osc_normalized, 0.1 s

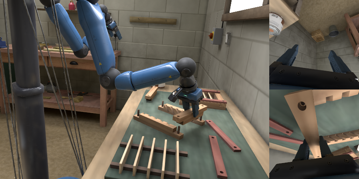R 393 -565 1036, 40 4 -91, -8 100 0, 32. L 591 312 1287, 62 12 -78, -4 99 12, 94. Base. Camera -356 -1059 1388, 62 73 -30, 77 -63 6

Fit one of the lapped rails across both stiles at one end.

[0.012, 0.001, -0.048, -0.001, -0.003, 0.013, 0.53, 0.000, 0.000, 0.000, 0.000, 0.000, 0.000, -1.00, 0.000, 0.000, 0.000]
